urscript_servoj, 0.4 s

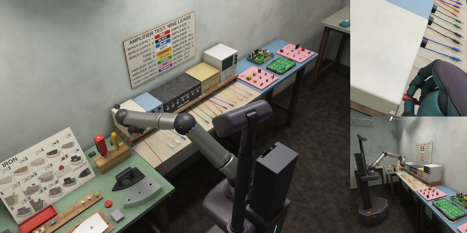R joints -22 49 0 53 -32 79 128, 694 143 907, 30 15 -94, -5 -98 -17, 0, tips 16 37 106, 19 56 108, 7 45 62, -11 43 56, -22 42 51. Torso joints 547. Base. Camera -466 764 2113, 59 -47 -65, -66 -75 -6
servoj([-0.3803, 0.8564, -0.0030, 0.9243, -0.5526, 1.3774, 2.2364])
rq_move(255)
set_thumb([0.016, 0.037, 0.106])
set_index([0.019, 0.056, 0.108])
set_middle([0.007, 0.045, 0.062])
set_ring([-0.011, 0.043, 0.056])
set_little([-0.022, 0.042, 0.051])
set_torso([0.547])
set_base([0.000, 0.000, 0.0000])

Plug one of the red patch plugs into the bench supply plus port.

servoj([-0.3782, 0.8888, -0.0029, 0.8594, -0.5517, 1.3966, 2.2180])
rq_move(254)
set_thumb([0.020, 0.055, 0.095])
set_index([0.023, 0.037, 0.093])
